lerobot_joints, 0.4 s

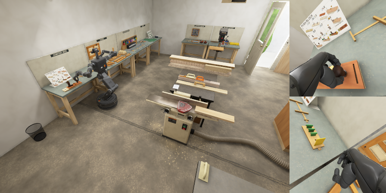R joints 70 105 -61 116 109 -60 -18, 339 -432 1065, 0 1 -100, 88 48 0, 6, tips 18 32 106, 18 62 108, 6 43 74, -10 40 66, -22 39 59. L joints 97 130 -106 136 65 -50 24, 228 475 946, 0 0 -100, -98 -20 0, 36, tips 15 -22 124, 24 -71 125, 6 -74 125, -10 -41 66, -21 -39 60. Torso joints 318. Base. Camera -2078 2027 2289, 35 -72 -59, -90 -43 -1
{"right_j1.pos": 70.0, "right_j2.pos": 104.6, "right_j3.pos": -61.0, "right_j4.pos": 116.0, "right_j5.pos": 109.4, "right_j6.pos": -59.5, "right_j7.pos": -17.8, "right_grip.pos": 6, "right_thumb_x.pos": 17.6, "right_thumb_y.pos": 31.8, "right_thumb_z.pos": 106.2, "right_index_x.pos": 18.3, "right_index_y.pos": 62.5, "right_index_z.pos": 107.8, "right_middle_x.pos": 6.4, "right_middle_y.pos": 43.3, "right_middle_z.pos": 74.1, "right_ring_x.pos": -9.7, "right_ring_y.pos": 40.3, "right_ring_z.pos": 66.0, "right_little_x.pos": -21.6, "right_little_y.pos": 38.9, "right_little_z.pos": 59.4, "left_j1.pos": 97.4, "left_j2.pos": 129.8, "left_j3.pos": -106.2, "left_j4.pos": 135.8, "left_j5.pos": 64.8, "left_j6.pos": -50.1, "left_j7.pos": 24.3, "left_grip.pos": 38, "left_thumb_x.pos": 14.6, "left_thumb_y.pos": -21.6, "left_thumb_z.pos": 124.2, "left_index_x.pos": 23.9, "left_index_y.pos": -71.2, "left_index_z.pos": 125.3, "left_middle_x.pos": 6.2, "left_middle_y.pos": -74.1, "left_middle_z.pos": 125.3, "left_ring_x.pos": -10.3, "left_ring_y.pos": -40.6, "left_ring_z.pos": 66.0, "left_little_x.pos": -21.4, "left_little_y.pos": -39.0, "left_little_z.pos": 59.5, "t1.pos": 317.7, "forward.pos": 0.0, "left.pos": 0.0, "turn_left.pos": 0.0}

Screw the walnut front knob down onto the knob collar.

{"right_j1.pos": 70.4, "right_j2.pos": 104.4, "right_j3.pos": -61.5, "right_j4.pos": 116.0, "right_j5.pos": 109.2, "right_j6.pos": -59.6, "right_j7.pos": -17.7, "right_grip.pos": 6, "right_thumb_x.pos": 17.6, "right_thumb_y.pos": 30.9, "right_thumb_z.pos": 106.3, "right_index_x.pos": 18.3, "right_index_y.pos": 62.4, "right_index_z.pos": 107.8, "right_middle_x.pos": 6.4, "right_middle_y.pos": 43.4, "right_middle_z.pos": 74.3, "right_ring_x.pos": -9.8, "right_ring_y.pos": 40.4, "right_ring_z.pos": 65.7, "right_little_x.pos": -21.5, "right_little_y.pos": 39.0, "right_little_z.pos": 59.5, "left_j1.pos": 90.6, "left_j2.pos": 125.5, "left_j3.pos": -101.5, "left_j4.pos": 123.2, "left_j5.pos": 102.7, "left_j6.pos": -46.7, "left_j7.pos": -32.2, "left_grip.pos": 19, "left_thumb_x.pos": 17.4, "left_thumb_y.pos": -47.0, "left_thumb_z.pos": 117.1, "left_index_x.pos": 21.8, "left_index_y.pos": -56.1, "left_index_z.pos": 122.1, "left_middle_x.pos": 5.4, "left_middle_y.pos": -57.8, "left_middle_z.pos": 120.4, "left_ring_x.pos": -10.2, "left_ring_y.pos": -40.5, "left_ring_z.pos": 60.8, "left_little_x.pos": -20.4, "left_little_y.pos": -40.1, "left_little_z.pos": 54.3, "t1.pos": 318.7, "forward.pos": -0.2, "left.pos": 0.2, "turn_left.pos": 0.0}
